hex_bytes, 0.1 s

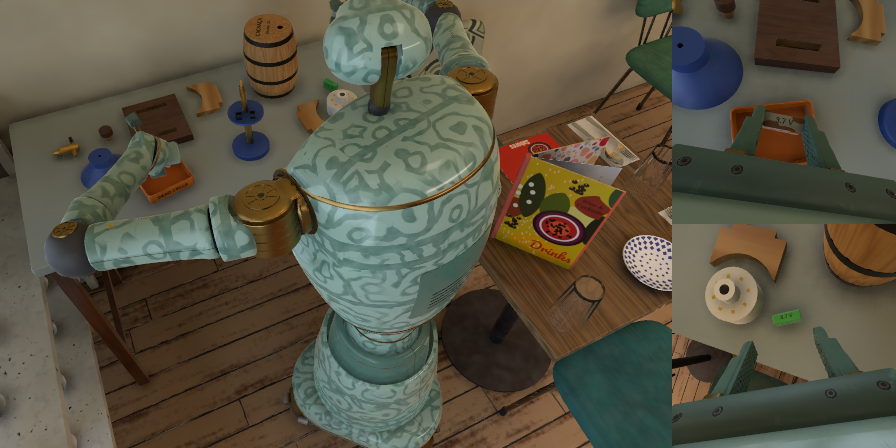R 31 938 1282, -28 87 -40, -82 0 58, 66. L -413 951 887, -20 76 62, 95 0 30, 43. Base. Camera 1850, 1 81 59, 100 -2 0

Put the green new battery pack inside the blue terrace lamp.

80E80F8747FE80E80E65B7C57F8839800800800B38800800800
